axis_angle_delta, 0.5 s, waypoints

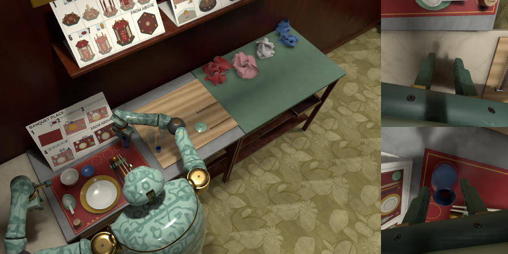R 618 -121 84, 1 1 -100, -90 -44 -2, 49. L 472 391 194, -1 0 -100, -96 26 1, 29. Base. Camera -292 161 1627, 41 -34 -84, -60 -80 3

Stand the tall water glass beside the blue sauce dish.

right position: -2.9 -4.7 8.0; rotation: 0.88 0.47 -0.01 7.6; gripper: 7.8
left position: 0.0 0.0 0.0
base: 0.0 0.0 0.0
